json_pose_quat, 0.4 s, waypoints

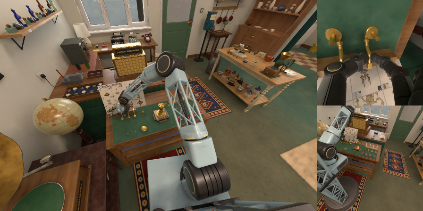R 686 465 69, 15 34 -93, -17 93 31, 2, tips 0 -15 175, 30 119 162, 0 11 178, -30 119 162. Base. Head -8 49. Camera 18 193 910, 65 -9 -75, -14 -99 0
{"arm": {"position": [0.686, 0.465, 0.069], "rotation": [0.089, -0.072, 0.979, 0.166], "gripper": 0.002, "thumb": [0.000, -0.015, 0.175], "index": [0.030, 0.119, 0.162], "middle": [0.000, 0.011, 0.178], "ring": [-0.030, 0.119, 0.162]}, "base": [0.000, 0.000, 0.000], "head": [-0.140, 0.854]}

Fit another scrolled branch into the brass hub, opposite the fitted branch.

{"arm": {"position": [0.685, 0.464, 0.084], "gripper": 0.000, "thumb": [0.000, 0.007, 0.164], "index": [0.030, 0.106, 0.171], "middle": [0.000, -0.024, 0.158], "ring": [-0.030, 0.106, 0.171]}, "head": [-0.142, 0.854]}
